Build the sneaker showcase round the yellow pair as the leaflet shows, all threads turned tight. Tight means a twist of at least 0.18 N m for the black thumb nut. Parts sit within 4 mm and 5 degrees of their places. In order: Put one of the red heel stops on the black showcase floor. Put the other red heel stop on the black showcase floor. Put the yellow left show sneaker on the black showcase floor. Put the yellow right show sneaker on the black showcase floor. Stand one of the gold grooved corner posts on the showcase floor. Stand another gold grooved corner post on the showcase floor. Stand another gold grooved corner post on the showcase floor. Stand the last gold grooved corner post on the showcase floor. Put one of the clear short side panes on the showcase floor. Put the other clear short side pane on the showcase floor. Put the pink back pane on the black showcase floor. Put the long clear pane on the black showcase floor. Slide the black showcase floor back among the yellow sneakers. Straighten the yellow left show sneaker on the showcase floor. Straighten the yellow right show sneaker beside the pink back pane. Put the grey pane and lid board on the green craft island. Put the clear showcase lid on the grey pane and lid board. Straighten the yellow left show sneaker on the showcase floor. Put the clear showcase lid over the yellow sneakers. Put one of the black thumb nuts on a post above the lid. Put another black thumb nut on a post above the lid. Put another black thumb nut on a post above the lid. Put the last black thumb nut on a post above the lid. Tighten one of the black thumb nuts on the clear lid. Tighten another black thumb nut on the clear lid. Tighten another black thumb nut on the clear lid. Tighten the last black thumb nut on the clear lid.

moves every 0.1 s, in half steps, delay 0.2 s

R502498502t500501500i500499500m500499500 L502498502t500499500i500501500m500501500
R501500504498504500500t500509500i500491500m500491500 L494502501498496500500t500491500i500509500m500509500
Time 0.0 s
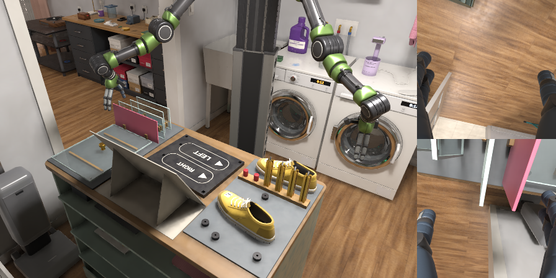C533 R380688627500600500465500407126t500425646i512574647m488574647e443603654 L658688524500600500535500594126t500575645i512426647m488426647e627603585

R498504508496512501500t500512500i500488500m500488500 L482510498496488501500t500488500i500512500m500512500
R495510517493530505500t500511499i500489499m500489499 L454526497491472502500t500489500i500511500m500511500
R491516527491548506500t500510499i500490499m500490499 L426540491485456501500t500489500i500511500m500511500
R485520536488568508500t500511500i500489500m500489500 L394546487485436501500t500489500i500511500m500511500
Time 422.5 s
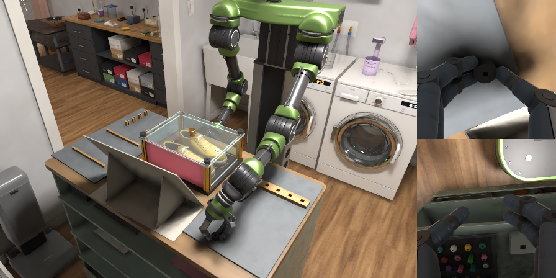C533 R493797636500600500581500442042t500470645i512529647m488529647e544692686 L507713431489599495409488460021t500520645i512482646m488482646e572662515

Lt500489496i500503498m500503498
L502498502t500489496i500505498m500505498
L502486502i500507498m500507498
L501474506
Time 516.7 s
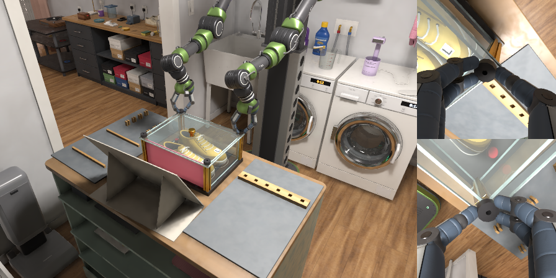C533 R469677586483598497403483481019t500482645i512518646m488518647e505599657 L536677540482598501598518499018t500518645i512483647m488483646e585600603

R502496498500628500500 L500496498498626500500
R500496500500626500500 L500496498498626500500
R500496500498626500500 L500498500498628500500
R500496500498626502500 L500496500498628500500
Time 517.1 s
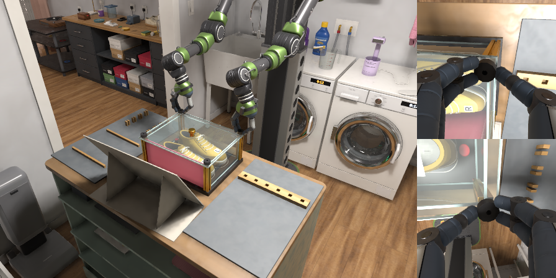C533 R469677585486598510418482555019t500482645i512518646m488518647e507606662 L536677539488598513569518430018t500518645i512483647m488483646e589606608

R498496500500626502500t500508497i500495498m500492497 L500496502500628500500
R498496502500624502500t500509497i500494498 L500496502500624500500
R498496502500610502500 L500496502500608502500
R500496502498588502500t500508498i500495499 L500496502498588502500
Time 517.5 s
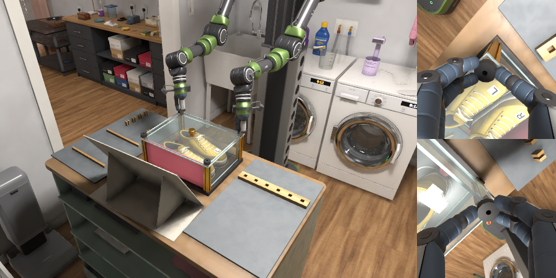C533 R469677585495598517471482594019t500482645i512518646m488518646e511611667 L536677539499598518509518402018t500518645i512483647m488483646e593611612

R502496502498554502500t500506498i500496499m500494498 L502496502500556502500
R502496502500526500500 L502496502
hold
hold
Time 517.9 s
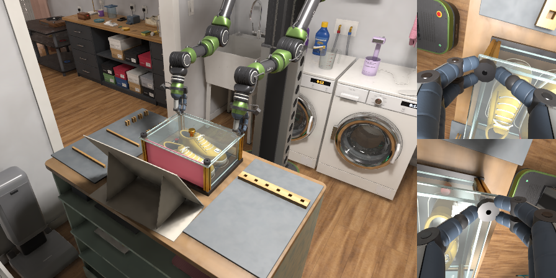C533 R468677585505599516528483595019t500482645i512518646m488518646e513613668 L535677539509599515453517414018t500518645i512483647m488483646e595613613

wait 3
R504496501 Lt500492497i500509496m500507497
R504494501
hold
hold
R504492501500478500500t500503499i500498499m500497499 L504492501500476500500t500496499i500504499m500503499
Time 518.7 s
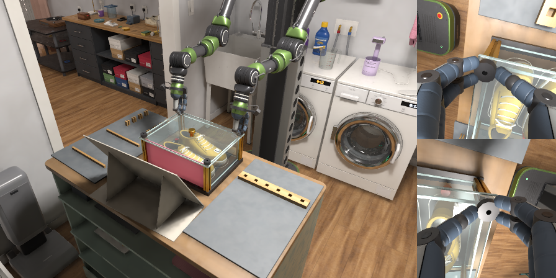C533 R468677585505598517529483594019t500482645i512518646m488518646e513613668 L535677539509598515451518414018t500518645i512483646m488483646e595613612

R506488501502450500500t500499500i500499500m500499500 L506490501502450500500t500499500i500500501m500500501
R508488502504414501500t500499500i500501500m500502500 L506490501502414498500t500501500i500498500m500498500
R508490502504388501500t500498500i500503500m500503500 L508492502504388499500t500502500i500497500m500498500
R507496504502372500500t500497500i500504500m500505500 L508496502502372498500t500504499i500496499m500497499
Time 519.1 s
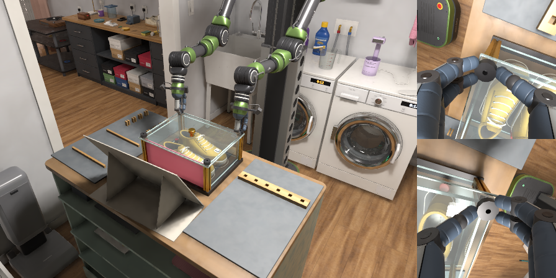C533 R468676585502598518512482598020t500481645i512518646m488518647e513613668 L536676539506598517468518407020t500519645i512482647m488482647e595613612

R507500505502366500500t500495500i500505500m500505500 L509498504502366500500t500505500i500495500m500495500
R507498505502364500500 L507498504502364500500i500496500
R507498505502364500500t500497500 L507498505502364500500m500497500
R505498505502364500500 L505498505502364500500m500498500
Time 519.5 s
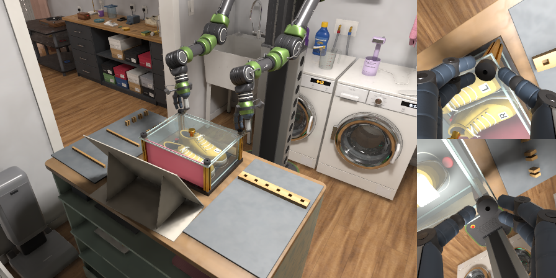C533 R469676585487598516440479578029t500477645i512523646m488523647e510610665 L537676539491598518542520412029t500524645i512478646m488478646e592609610

R505498507500364500500i500501500 L507498507500364500500i500499500
R502496509500364500500 L505496507500364500500
R502496511500364500500 L504498509500364500500
R500496508500366500500 L502496509500364502500
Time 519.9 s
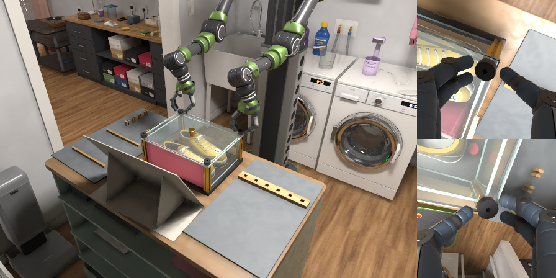C533 R469676586478598501403478507032t500475645i512524646m488524647e508605661 L537676540479598506594522473032t500525645i512476646m488476646e589605607

R500498508500366500500 L500498510500364500500
R498498508500364500500 L500496508500364500500
R499496506500364500500 L499496506502364500500
R499496506502364500500 L499498506502364500500
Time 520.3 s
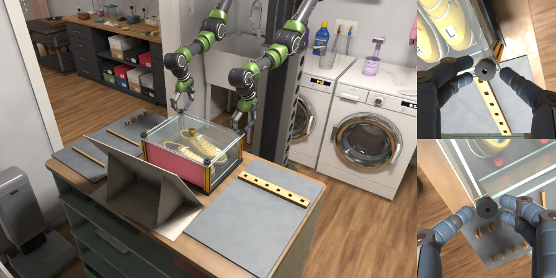C533 R469676586484597484429478433032t500475645i512524646m488524647e508603658 L536676541481597488583523551033t500525645i512476646m488476646e588603604

R497498504502364500500 L497498504502364500500
R497498504502364500500 L497498505502364500500
R496498501502364500500 L497496504502364500500
R498498502502364502500 L497498504502364500500
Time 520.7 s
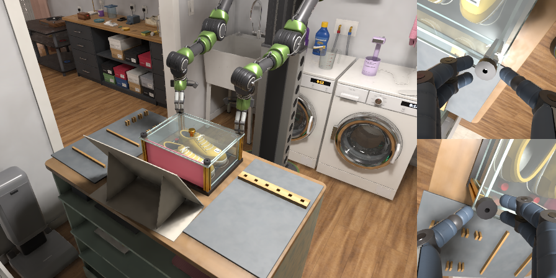C533 R468676586501597478502478403032t500475645i512524646m488524647e509602658 L536676541496597478517522596033t500525645i512476646m488476646e589602603

R498498502502364502500 L498498502502364500500
R500498500502364502500 L498500500502364502500
R498496498501364504500 L498496498502364502500
R500498498501364504500 L500498498501364504500
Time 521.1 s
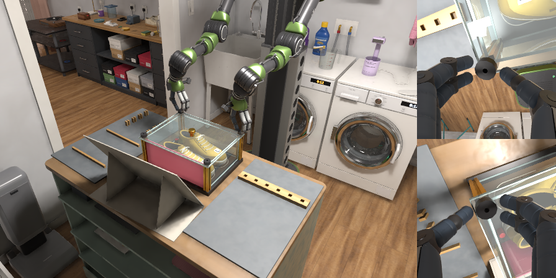C533 R468676586515598484567478429032t500475645i512524646m488524647e511605659 L535676541512598482448522583033t500525645i512476646m488476646e591605604

R500498498499366504500 L500498498499364504500
R502500498499366504500 L502500498499364504500
R502498498497368504500 L500498498499366504500
R502498498497382504500 L500498498497382504500
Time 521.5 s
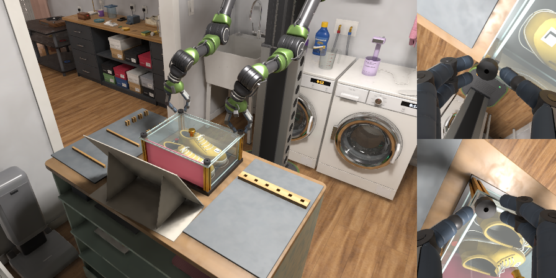C533 R468676585520598503597480513032t500475645i512524646m488524647e513609663 L535676540520598499402520506033t500525645i512476646m488476646e594609607

R502498498495406503500 L500498498497406504500
R502500500497442504500 L502498500497442504500
R502498502498472502500 L502498502
hold
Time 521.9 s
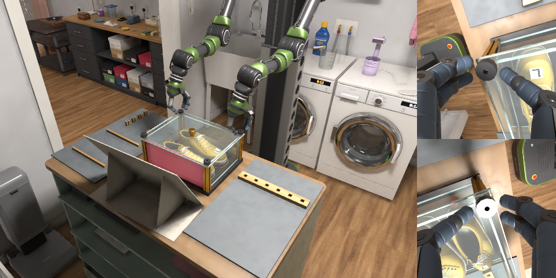C533 R468676585512598513568482571032t500475645i512524646m488524647e514613667 L535676539515598510420518443033t500525645i512476646m488476646e596612611

L501498504500498500500
hold
hold
hold
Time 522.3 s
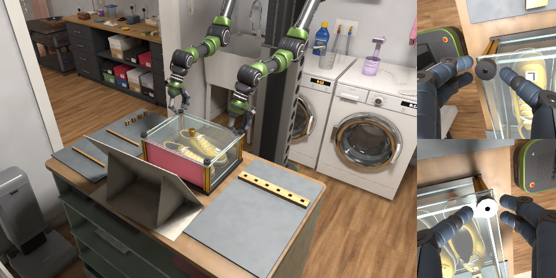C533 R468676585511599513562483576032t500475645i512524646m488524647e514613668 L535676539513599511424517437033t500525645i512476646m488476646e596613612

hold
R500500502
hold
hold
R501498504
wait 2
